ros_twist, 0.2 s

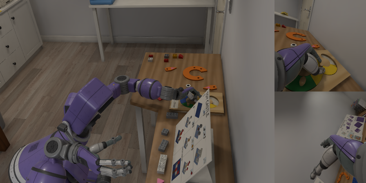R 414 -306 415, 94 34 2, 34 -94 8, 96, tips 15 -12 123, 21 106 124, 4 106 125, -13 107 122. L 753 380 39, 77 -23 -60, -32 -95 -6, 12, tips 15 -28 125, 15 -66 125, 6 -43 72, -10 -40 64. Base. Camera 541 -840 1048, -10 79 -60, 100 6 -8

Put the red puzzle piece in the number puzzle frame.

right_twist: {linear: {x: 0.000, y: 0.000, z: 0.000}, angular: {x: 0.00, y: 0.00, z: 0.00}}
right_gripper: {position: 0.096}
right_thumb: {thumb_x: 0.000, thumb_y: 0.000, thumb_z: 0.000}
right_index: {index_x: 0.000, index_y: 0.000, index_z: 0.000}
right_middle: {middle_x: 0.000, middle_y: 0.000, middle_z: 0.000}
right_ring: {ring_x: 0.000, ring_y: 0.000, ring_z: 0.000}
left_twist: {linear: {x: 0.000, y: 0.000, z: 0.020}, angular: {x: 0.00, y: 0.00, z: 0.00}}
left_gripper: {position: 0.015}
left_thumb: {thumb_x: 0.000, thumb_y: 0.013, thumb_z: -0.003}
left_index: {index_x: 0.001, index_y: -0.012, index_z: 0.001}
left_middle: {middle_x: 0.000, middle_y: 0.000, middle_z: 0.000}
left_ring: {ring_x: 0.000, ring_y: 0.000, ring_z: 0.005}
cmd_vel: {linear: {x: 0.000, y: 0.000}, angular: {z: 0.00}}
